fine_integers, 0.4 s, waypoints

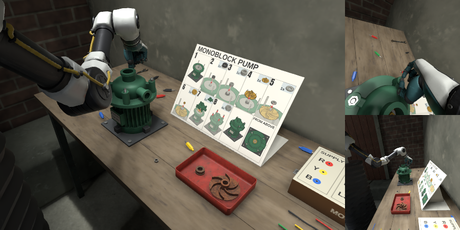R 571 -391 193, -8 1 -100, 98 -16 -9, 1, tips 18 36 106, 19 60 107, 7 44 68, -9 40 60, -21 40 54. Base. Camera -315 -438 592, 82 -9 -57, -12 -99 -1
57091,-39104,19331,-23396,-19972,877,84,1810,3579,10599,1901,5965,10719,672,4361,6750,-943,3975,6018,-2096,4009,5416,0,0,0

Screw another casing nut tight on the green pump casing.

56831,-39065,19237,-30195,-7393,1306,94,1865,4279,10222,2006,5152,10330,673,4414,6352,-941,4073,5773,-2105,4109,5178,-2,4,2
